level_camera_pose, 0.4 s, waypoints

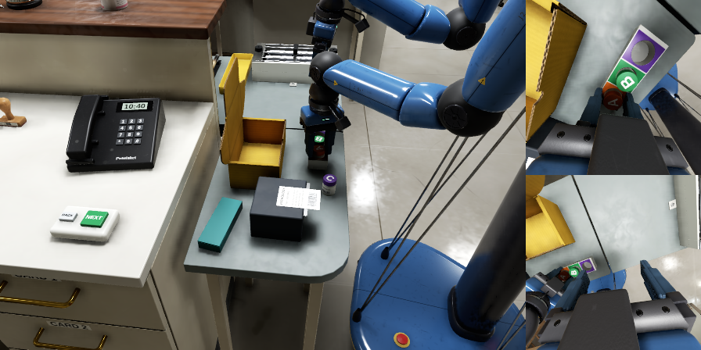R 141 463 987, -11 99 9, 28 -5 96, 94. L 134 612 802, 0 100 0, 97 0 23, 40. Base. Camera 657, -1 66 75, 100 2 0
R535616497489599509528495596094 L533653451500600500597500523040 B500500500

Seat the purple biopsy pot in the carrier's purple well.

R538616506 L535646441498600502597501523054
